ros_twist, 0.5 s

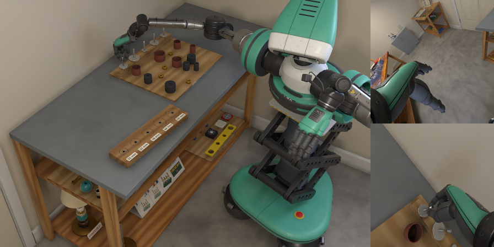R 376 -790 86, -1 0 -100, 57 -82 -1, 0, tips 15 38 124, 17 56 125, 6 44 72, -10 40 64, -21 39 57. L 441 249 308, 0 0 -100, -100 0 0, 96, tips 15 12 123, 21 -106 124, 4 -106 125, -13 -107 122, -28 -104 102. Base. Camera 1440 750 1337, -52 -54 -67, -73 69 1

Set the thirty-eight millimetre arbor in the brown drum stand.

right_twist: {linear: {x: 0.006, y: 0.011, z: 0.048}, angular: {x: 0.00, y: 0.00, z: 0.02}}
right_gripper: {position: 0.000}
right_thumb: {thumb_x: 0.000, thumb_y: 0.000, thumb_z: 0.000}
right_index: {index_x: 0.000, index_y: 0.000, index_z: 0.000}
right_middle: {middle_x: 0.000, middle_y: 0.000, middle_z: -0.008}
right_ring: {ring_x: 0.000, ring_y: 0.000, ring_z: -0.008}
right_little: {little_x: 0.000, little_y: 0.000, little_z: -0.008}
left_twist: {linear: {x: 0.000, y: 0.000, z: 0.000}, angular: {x: 0.00, y: 0.00, z: 0.00}}
left_gripper: {position: 0.096}
left_thumb: {thumb_x: 0.000, thumb_y: 0.000, thumb_z: 0.000}
left_index: {index_x: 0.000, index_y: 0.000, index_z: 0.000}
left_middle: {middle_x: 0.000, middle_y: 0.000, middle_z: 0.000}
left_ring: {ring_x: 0.000, ring_y: 0.000, ring_z: 0.000}
left_little: {little_x: 0.000, little_y: 0.000, little_z: 0.000}
cmd_vel: {linear: {x: 0.000, y: 0.000}, angular: {z: 0.000}}
